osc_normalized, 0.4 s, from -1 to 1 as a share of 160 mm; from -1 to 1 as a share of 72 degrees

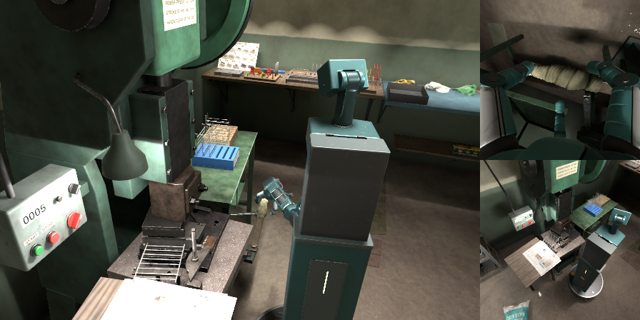R 536 217 663, 30 21 -93, -84 52 -15, 96, tips 0 -56 153, 49 28 152, -49 28 152. Base. Camera -1004 191 1754, 87 11 -47, 13 -99 3

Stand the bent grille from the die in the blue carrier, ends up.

[-0.366, 0.261, 0.484, -0.106, -0.035, 0.101, 0.20, 0.000, 0.094, -0.064, -0.086, -0.050, -0.061, 0.080, -0.048, -0.064, 0.000, 0.000, 0.000]
